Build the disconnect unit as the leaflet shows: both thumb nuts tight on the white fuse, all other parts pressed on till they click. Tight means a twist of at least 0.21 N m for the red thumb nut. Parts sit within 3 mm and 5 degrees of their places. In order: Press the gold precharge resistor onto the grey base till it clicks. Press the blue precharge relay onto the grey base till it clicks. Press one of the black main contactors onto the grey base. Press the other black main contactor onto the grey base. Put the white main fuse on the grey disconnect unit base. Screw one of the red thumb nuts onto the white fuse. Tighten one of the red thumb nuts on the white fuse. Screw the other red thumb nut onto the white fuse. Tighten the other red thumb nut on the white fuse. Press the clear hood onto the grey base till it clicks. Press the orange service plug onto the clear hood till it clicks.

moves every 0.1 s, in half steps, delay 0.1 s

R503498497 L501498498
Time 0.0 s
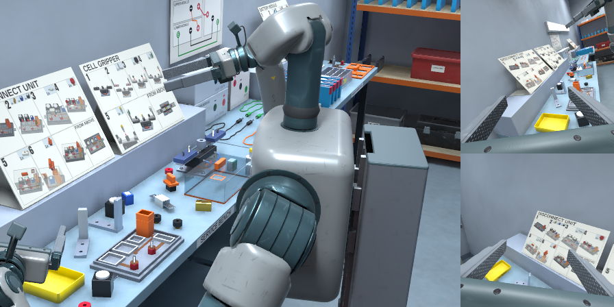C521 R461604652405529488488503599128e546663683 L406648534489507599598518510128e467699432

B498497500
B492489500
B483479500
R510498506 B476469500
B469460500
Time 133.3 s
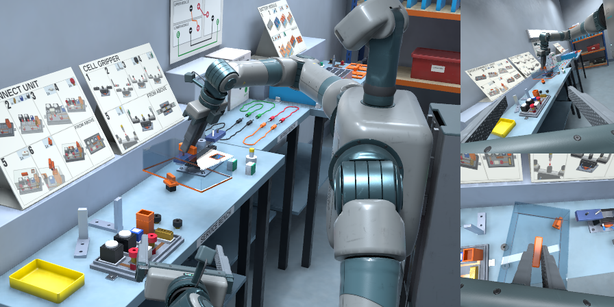C521 R473666695464590526559500581016e559615735 L482648519489507599598518510128e556695442

R474496437501454502500
R474496435501454502500
R474496435498452501500
R476496434500452500500e476498494
R476496434500452500500e473496493
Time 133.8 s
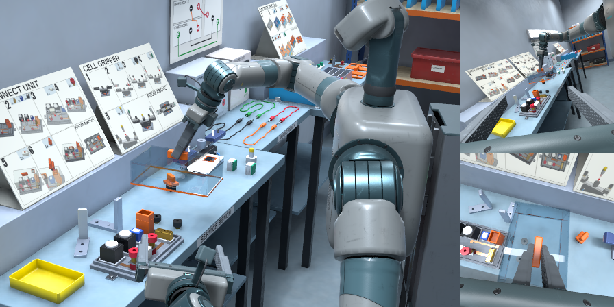C521 R467666679457590510523500597016e554616734 L482648519489507599598518510128e556695442

R476496434501454502500
R476496436500454500500
R476496436501454502500
R476496434498452501500
R476496436498452501500
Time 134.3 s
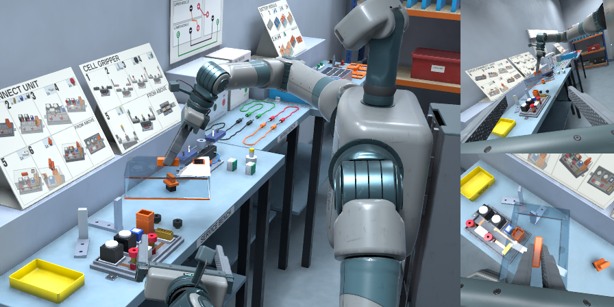C521 R461666665456590494487500599016e547616731 L482648519489507599598518510128e556695442

R478496435500452500500
R478496435501454502500
R478496435501454502500e455500481
R480496435499454502500e457500481
R481496437500452500500e452500478
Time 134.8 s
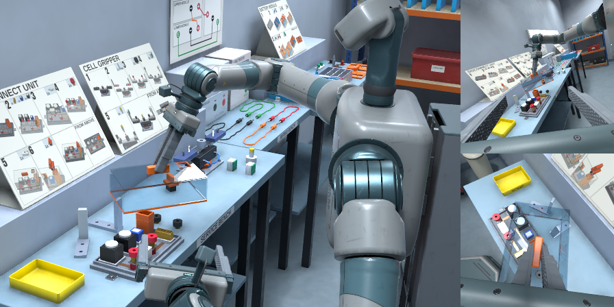C521 R456666651461590479453500588016e538617728 L482648519489507599598518510128e556695442

R481496437500452500500e452504478
R479498437500454500500e447504473
R479500437499454502500
R481506437499454502500
R482512441501454502500
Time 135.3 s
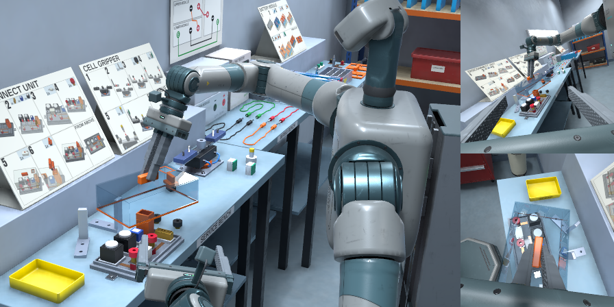C521 R451667637471589466424500565016e527618722 L482648519489507599598518510128e556695442

R486524448501454502500
R490538455500456500500
R492558465500468500500
R493576475500482500500
R496586486
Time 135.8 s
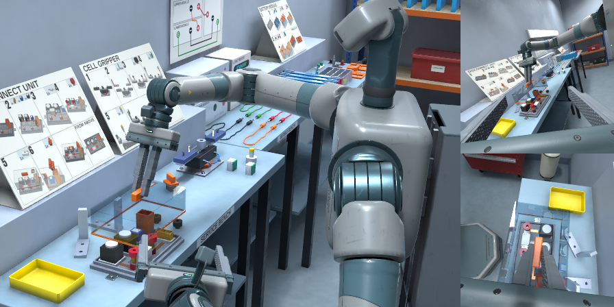C521 R448675628481590460409500542016e520622717 L482648519489507599598518510128e556695442

R500580494
R504552499
R504524501
hold
hold
